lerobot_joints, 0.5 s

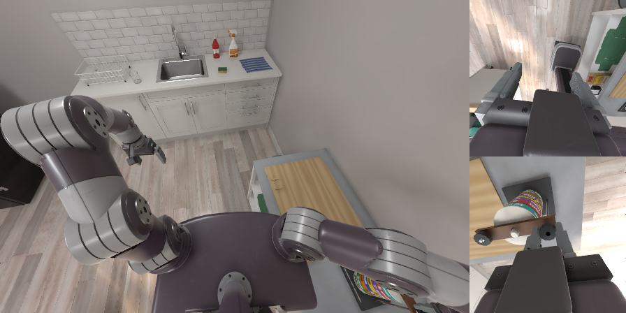R joints 118 62 10 65 0 44 -36, -182 -645 257, 0 -1 -100, -99 -14 0, 30. L joints 23 6 32 97 0 45 -23, 388 329 433, 0 0 -100, 0 -100 0, 94. Torso joints 956. Base. Camera 10 -7 1000, 55 -3 -83, -6 -100 0
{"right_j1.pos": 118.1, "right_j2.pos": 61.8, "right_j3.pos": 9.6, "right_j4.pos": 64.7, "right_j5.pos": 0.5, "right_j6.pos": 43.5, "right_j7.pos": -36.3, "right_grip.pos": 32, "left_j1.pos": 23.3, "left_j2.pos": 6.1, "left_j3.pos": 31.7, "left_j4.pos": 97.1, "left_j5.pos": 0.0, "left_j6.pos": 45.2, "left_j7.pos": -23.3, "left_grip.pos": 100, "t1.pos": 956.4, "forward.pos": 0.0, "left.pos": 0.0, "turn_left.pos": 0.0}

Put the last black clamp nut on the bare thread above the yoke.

{"right_j1.pos": 118.0, "right_j2.pos": 63.0, "right_j3.pos": 10.0, "right_j4.pos": 64.2, "right_j5.pos": 0.4, "right_j6.pos": 42.4, "right_j7.pos": -24.7, "right_grip.pos": 21, "left_j1.pos": 23.4, "left_j2.pos": 6.1, "left_j3.pos": 31.7, "left_j4.pos": 97.0, "left_j5.pos": 0.0, "left_j6.pos": 45.2, "left_j7.pos": -23.4, "left_grip.pos": 100, "t1.pos": 956.4, "forward.pos": 0.0, "left.pos": 0.0, "turn_left.pos": 0.0}
